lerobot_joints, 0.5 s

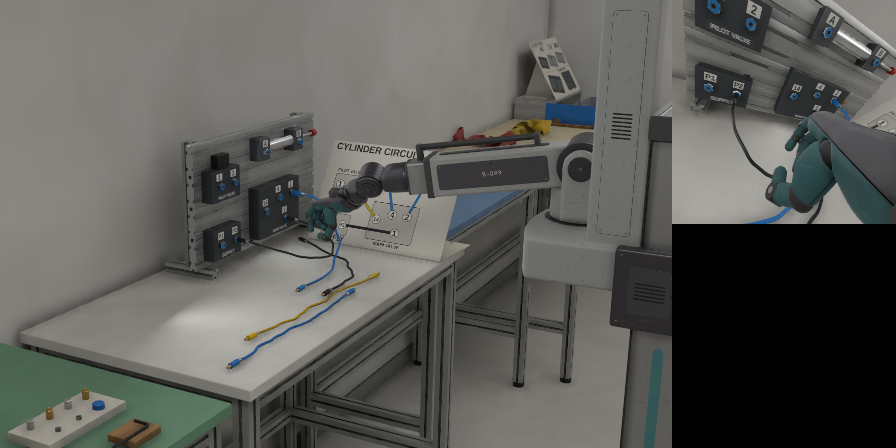R joints -8 81 27 -25 -36 55, 703 64 97, 28 17 -94, 86 -48 17, 10, tips 18 27 104, 18 68 106, 7 36 86, -9 32 78, -18 32 70. Torso joints 697. Base. Camera -457 2199 809, 44 -86 -27, -89 -46 0
{"j1.pos": -7.8, "j2.pos": 80.5, "j3.pos": 27.4, "j4.pos": -25.0, "j5.pos": -35.6, "j6.pos": 55.5, "grip.pos": 11, "thumb_x.pos": 17.6, "thumb_y.pos": 27.1, "thumb_z.pos": 104.3, "index_x.pos": 17.6, "index_y.pos": 68.4, "index_z.pos": 105.5, "middle_x.pos": 6.6, "middle_y.pos": 36.3, "middle_z.pos": 86.3, "ring_x.pos": -8.6, "ring_y.pos": 31.7, "ring_z.pos": 78.4, "little_x.pos": -18.1, "little_y.pos": 32.0, "little_z.pos": 70.2, "t1.pos": 696.9, "forward.pos": 0.0, "left.pos": 0.0, "turn_left.pos": 0.0}

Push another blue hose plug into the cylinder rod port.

{"j1.pos": -10.8, "j2.pos": 77.3, "j3.pos": 28.0, "j4.pos": -3.1, "j5.pos": -34.2, "j6.pos": 27.1, "grip.pos": 10, "thumb_x.pos": 17.5, "thumb_y.pos": 26.4, "thumb_z.pos": 104.4, "index_x.pos": 17.3, "index_y.pos": 68.9, "index_z.pos": 104.6, "middle_x.pos": 5.8, "middle_y.pos": 36.3, "middle_z.pos": 86.1, "ring_x.pos": -8.6, "ring_y.pos": 31.6, "ring_z.pos": 78.1, "little_x.pos": -17.9, "little_y.pos": 31.9, "little_z.pos": 70.5, "t1.pos": 696.9, "forward.pos": -0.1, "left.pos": -0.2, "turn_left.pos": 0.0}
